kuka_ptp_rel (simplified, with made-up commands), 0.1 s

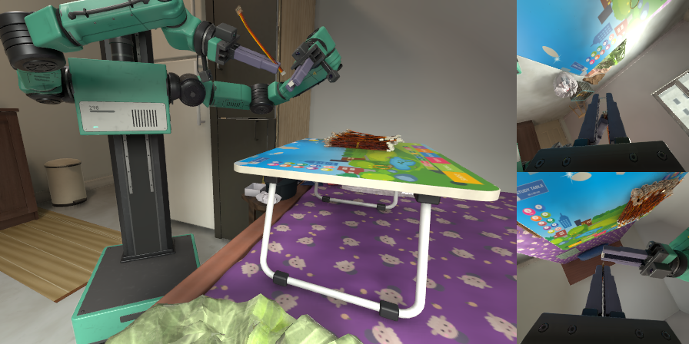R joints 102 -10 -77 65 -108 39 -121, 444 343 935, 45 82 -36, -64 58 51, 2. L joints -19 81 44 76 -53 86 85, 450 391 903, 56 -62 -55, 82 32 47, 12. Torso joints 494. Camera 962 119 835, -91 33 -23, 34 94 0

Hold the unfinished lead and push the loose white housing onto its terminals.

R: PTP_REL {A1 -1.99, A2 2.16, A3 -0.61, A4 3.10, A5 -2.54, A6 -2.10, A7 4.40}
R: GRIP(0.0)
L: PTP_REL {A1 -0.49, A2 1.65, A3 -0.62, A4 0.39, A5 -1.24, A6 0.64, A7 0.19}
L: GRIP(0.2)
